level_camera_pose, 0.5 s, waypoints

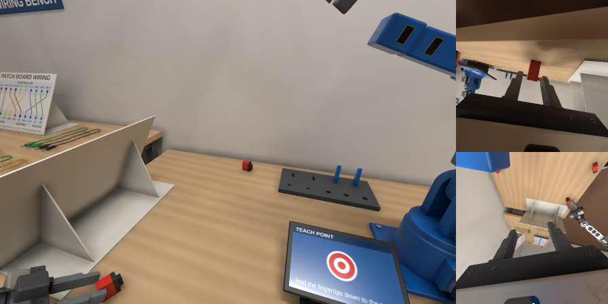R 152 -79 345, -52 78 34, -9 35 -93, 62. L -253 395 239, 64 50 59, -68 0 73, 37. Base. Head -10 25. Camera 435, 0 42 91, 100 0 0
R538480336448578534491535407062 L437599310564550559432500573037 B500500500 E500500

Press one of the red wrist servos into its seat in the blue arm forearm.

L440604313563550559432500573037
